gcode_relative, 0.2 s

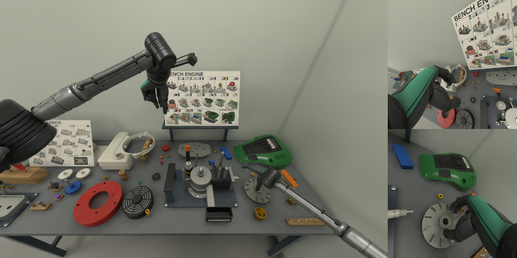R 465 -341 70, 0 0 -100, 76 -64 0, 50, tips 15 14 124, 24 79 125, 6 80 125, -10 41 65, -22 39 60. L 545 124 472, 2 0 -100, -83 -56 -1, 41, tips 15 -19 124, 24 -75 125, 6 -75 125, -10 -40 66, -22 -39 59. Base. Head 0 35. Camera 95 0 700, 80 0 -59, 0 -100 0

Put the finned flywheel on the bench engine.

T1 G91 G1 X-1.2 Y-1.5 Z-20.8 A0.0 B0.0 C0.0 S50.3
T2 G91 G1 X0.0 Y0.0 Z0.0 A0.0 B0.0 C0.0 S41.0
